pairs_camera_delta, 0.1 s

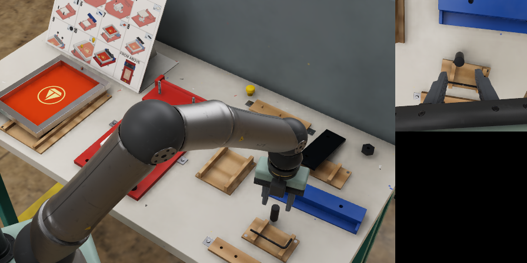R 183 163 1284, 0 69 73, 94 24 -23, 44. Base. Camera 1121, 0 -70 -71

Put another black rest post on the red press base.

position x=+3 y=+0 z=+18 rotation rx=-1.2 ry=+0.9 rz=+1.2 | base forward=+0 left=+0 turn_left=+0.0
